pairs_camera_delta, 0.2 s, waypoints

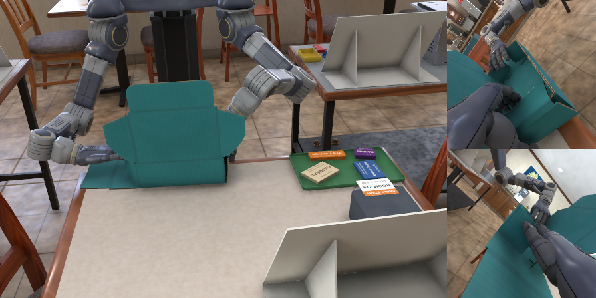R -268 74 1256, 59 74 32, 81 -55 -21, 29, tips 53 105 74, 27 144 95, 4 153 102, -17 145 97, -41 122 84. L -20 24 1223, -1 94 34, 100 0 0, 67, tips 15 -5 124, 21 -87 125, 4 -87 125, -13 -90 122, -27 -90 109. Base. Camera 1428, -4 -87 -50

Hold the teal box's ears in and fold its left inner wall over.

R: position x=+1 y=+5 z=+3 rotation rx=+1.1 ry=-0.6 rz=+1.0 grip=-1 thumb thumb_x=-1 thumb_y=+0 thumb_z=+1 index index_x=+1 index_y=-1 index_z=+1 little little_x=+0 little_y=-4 little_z=+4 | L: position x=+1 y=+2 z=-6 rotation rx=+0.1 ry=-1.1 rz=+2.7 grip=-1 thumb thumb_x=+0 thumb_y=-2 thumb_z=+0 index index_x=+0 index_y=+1 index_z=+0 middle middle_x=+0 middle_y=+1 middle_z=+0 ring ring_x=+0 ring_y=+2 ring_z=+0 little little_x=+0 little_y=+0 little_z=+0 | base forward=+0 left=+0 turn_left=+0.0
